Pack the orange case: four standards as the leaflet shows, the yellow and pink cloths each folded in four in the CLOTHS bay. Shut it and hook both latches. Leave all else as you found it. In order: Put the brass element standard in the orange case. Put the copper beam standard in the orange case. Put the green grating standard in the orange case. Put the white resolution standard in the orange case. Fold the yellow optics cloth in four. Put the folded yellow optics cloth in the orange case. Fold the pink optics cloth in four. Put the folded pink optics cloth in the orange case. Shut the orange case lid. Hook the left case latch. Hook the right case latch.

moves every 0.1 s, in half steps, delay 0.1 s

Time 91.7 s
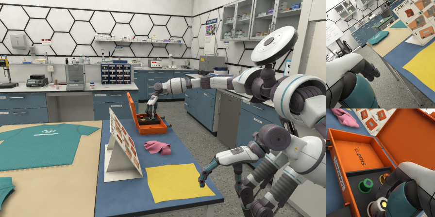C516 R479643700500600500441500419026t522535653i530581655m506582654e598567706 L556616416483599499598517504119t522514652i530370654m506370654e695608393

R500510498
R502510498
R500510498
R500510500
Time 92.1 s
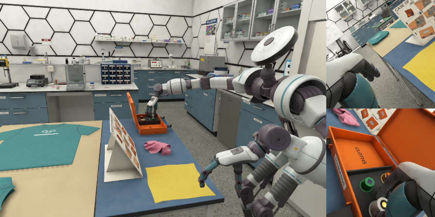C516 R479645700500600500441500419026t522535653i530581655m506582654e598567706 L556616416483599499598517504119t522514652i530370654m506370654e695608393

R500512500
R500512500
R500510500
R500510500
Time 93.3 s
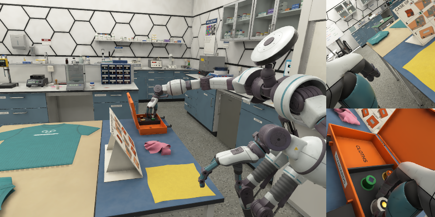C516 R479648700500600500441500419026t522535653i530581655m506582654e597568706 L556616416483599499598517504119t522514652i530370654m506370654e695608393

Rt501508498i499494499m500497499 Lt500496501i500504501m500505500
Rt501500500i499500500m499500500 Lt500493501i500507501m500508500
Rt500499500i500501500m500501500 Lt500490501i500509501m500510500
R500502500i500501500 Lt500489500i500510500m500511500
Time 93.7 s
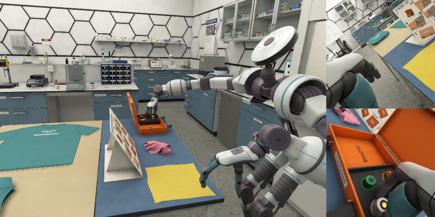C516 R479648700500600500441500419029t522533653i530582655m505582654e597568706 L556616416483598499598517504111t522508653i530377655m506376654e695608393

Rt500500499i500501500m501501500 Lt500489500i500510500m500511500
Rt500498500i500503500m500503500 Lt499490500i500510500m500511500
Rt500494500i500507500m500507500 Li500510500m500510500
Rt500492500i500509500m500507500 Lt500494500i500503500m500505500
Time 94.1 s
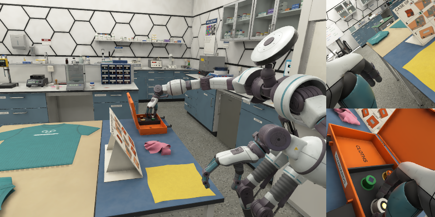C516 R479648700500600500441500419033t522531653i530584655m506585654e597568706 L556616416483598499598517504084t521494653i530390655m506390654e695608393

Ri500508499m500504500 Li500503500m500505500
Rt500495500i500506499m500501500 Lt500496500i500503500m500503500
Rt500499500i500502500m500499500 Lt500498500i500501500m500501500
Ri500498501 Lt500487500i500508500m500504500
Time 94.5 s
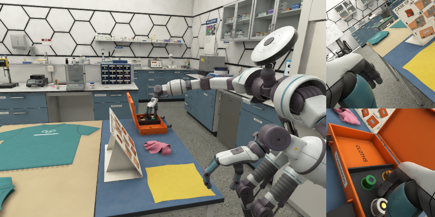C516 R479648700500600500441500419047t522524653i530593654m506591654e597568706 L556616416483599499598517504073t521489653i530395655m506396654e695608393

Rt500500501 Lt500498500i500502500m500501500
Rt500501500i500499500 Lt500492500i500506500m500503500
Rt501513498i500493498m500496499 Lt500505500i500497500m500498500
R500500500t501522495i500487497m500493498
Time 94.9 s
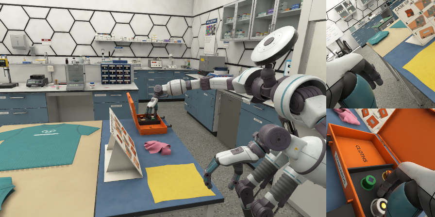C516 R479648700500600500441500419042t522527653i530590654m506589654e597568706 L556616416483598499598517504063t521482653i530400655m506398655e695608393

R500492500t501520496 Lm500498500
R500478500t499490502i500505502m500504501 L498500498
R500456500t499487503i500507502 L495502497
R499440496t499486502i500507501m500505501 L495504493
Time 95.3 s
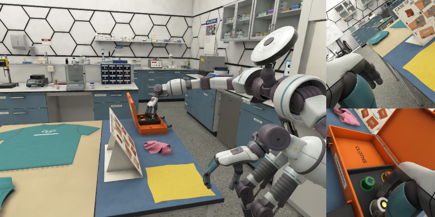C516 R479644700500600500441500419039t521529653i530589655m506589654e598567706 L555616416483599499598517504070t521487653i530397655m506397654e694608392

R503428481t500495500i500502500m500501500 L493504491500498498500
R506426459500502500500t500501500i500499500 L491504491
R508446428500504500500 L489504492502498498500
R510472402500506500500t500502500 L488506490502498498500
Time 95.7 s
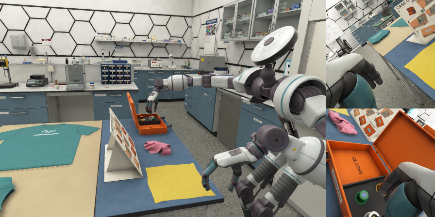C516 R480630692500600500440500420044t521525653i530590655m506590654e603563709 L553617414484599500599516505070t521487653i530397655m506397654e693607391

R512492387498506500500 L488504488
R512498385498506500500e517488508 L488504490500498498500
R514502385498506500500 L489506492
R512500383498506500500 L489504492500498498500
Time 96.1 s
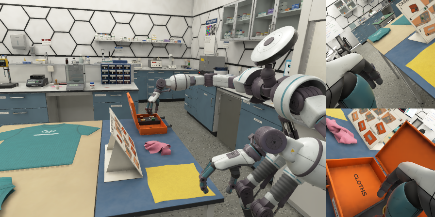C516 R483629672500600500437500423043t521526653i530590655m506590654e606561711 L552618412486599500599514506070t521487653i530397655m506397654e691605390

R514500385498506500500 L488504490
R512500385498506500500 L488506490500498498500
R512500385498506500500 L488506490502498498500
R512500385498504500500e476504489 L488504490
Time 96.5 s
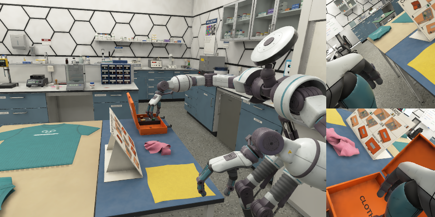C516 R486629649500600500433500425043t521526653i530590655m506590654e605561710 L549619410487599500599513508070t521487653i530397655m506397654e689604389

R512500387498504500500e476502489 L488504490500498498500
R514498385498506500500e467506484 L488504490500498498500
R514500385498506500500e463512481 L488504490
R512498385498506500500e458514478 L489506492502498498500
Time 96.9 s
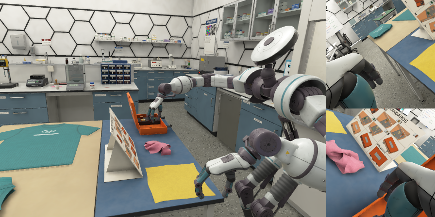C516 R489629625500600499430500428043t521526653i530590655m506590654e600562708 L547620408489599500599511509070t521487653i530397655m506397654e687602388

R512500385500506500500e454514474 L489504492
R514500385500506500500e449514471 L489506492
R514500385498506500500e447514467 L488504490500498500500
R514500385498506500500 L488506490500498498500
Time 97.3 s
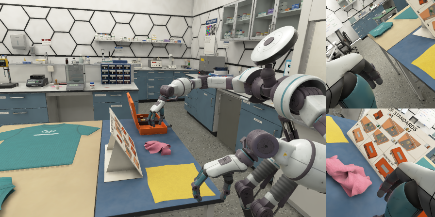C516 R492629599500600499427500432043t521526653i530590655m506590654e588566701 L545622406490599501599510510070t521487653i530397655m506397654e684601387

R512498385498506500500 L488502490500498498500
R512500385500506500500 L488504490
R514500385500504500500e436518446 L488506490502498498500
R514500385500504500500e433516441 L488506490
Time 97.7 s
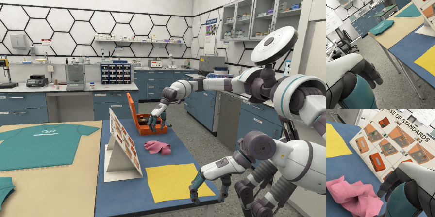C516 R495629575501600499424500435043t521526653i530590655m506590654e575570690 L542622404491600501599508511070t521487653i530397655m506397654e682600387

R512498385498506500500e434518437 L488504490
R514502385498506500500e436526430 L488506490500498498500
R512498385500506500500e435520424 L488502490
R514500385500506500500e436520418 L489506492500498498500
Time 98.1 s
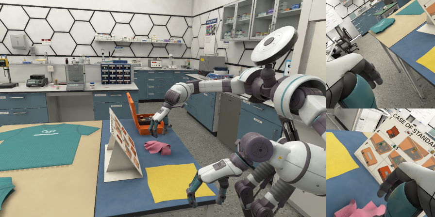C516 R498629555501600498422499438043t521526653i530590655m506590654e565573680 L540623402493600501599507512070t521487653i530397655m506397654e680600387

R512500385500506500500e437518414 L488506490502498500500
R514500385498506500500e443520411 L488506490502498500500
R514500385498506502500e444516405 L491504491
R514498385500506502500 L489502492500498498500
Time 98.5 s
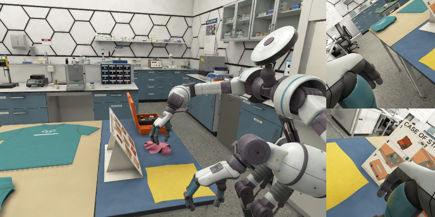C516 R501629531501600498419500441043t521526653i530590655m506590654e553577662 L538624400494600502599506514070t521487653i530397655m506397654e677601387

R514500387500506500500 L488506490
R512498385498506500500e457514395 L488504490500498498500
R512500385498506500500e463510394 L488506490
R514500385500506502500e466508390 L488504490502498498500
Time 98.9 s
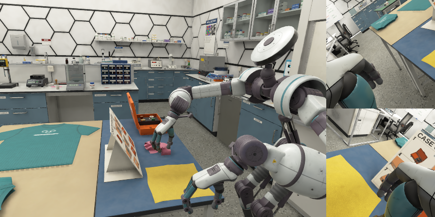C516 R504629508501600498417500445043t521526653i530590655m506590654e543580641 L536625398495600501599504515070t521487653i530397655m506397654e674601387

R514500385500506502500e472508387 L488506490
R514502385500506500500e476508388 L491506491
R512498385498506500500e482504387 L488504490500498500500
R514500387e488504387 L488504490500498498500
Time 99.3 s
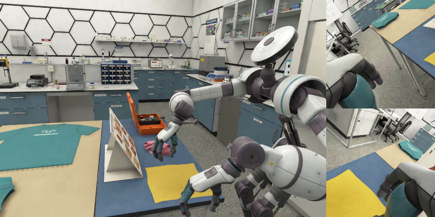C516 R507629485501600498414500449043t521526653i530590655m506590654e537582618 L534626396497600502599503516070t521487653i530397655m506397654e672602387

R514498387498506502500e494500386 L488502490500498498500
R514500387500506502500e500500383 L491504491500498498500
R514500385498506502500e505498382 L488504490
R514500387498506500500e510498385 L488506490502498500500
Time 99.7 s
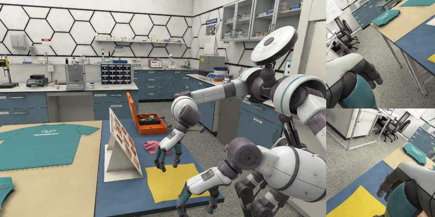C516 R510629462501600498412500452043t521526653i530590655m506590654e536582594 L532627394498600502598501517070t521487653i530397655m506397654e669602387

R510498402498506500500e512496399 L491504491502498500500
R509500420e513496419 L493504495500498498500
R503498453498502502500e509498452 L495500497
hold
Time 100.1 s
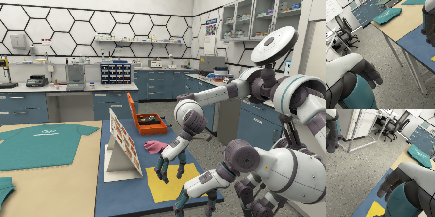C516 R513629442501600498411500455043t521526653i530590655m506590654e539581573 L530628392499600503598500519070t521487653i530397655m506397654e666603388

hold
hold
hold
hold
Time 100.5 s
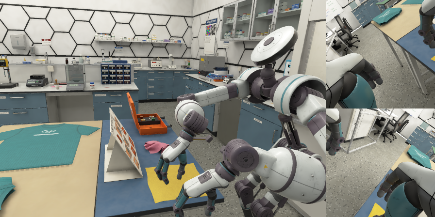C516 R513628442501600497411499455043t521526653i530590655m506590654e540581571 L530628392499600502598500519070t521487653i530397655m506397654e666603388

hold
R500500500
L500500500
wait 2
B500499500
B498495499
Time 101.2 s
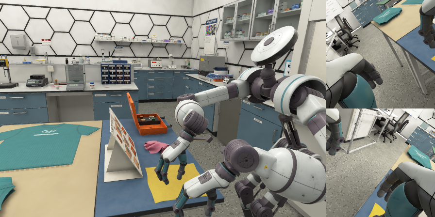C516 R513629442501600497411499455043t521526653i530590655m506590654e540581571 L530628392499600502598500519070t521487653i530397655m506397654e666603388

B496490497
B494483496
B492478495
B490473494
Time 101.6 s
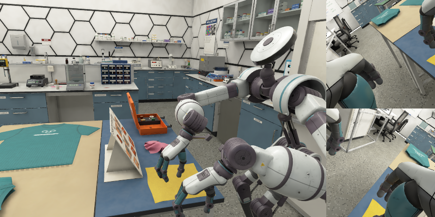C516 R513629449501600497410499456043t521526653i530590655m506590654e541581579 L529628399499600503598500518070t521487653i530397655m506397654e665603394

B489469492
B488465491
B487463491
B486462491
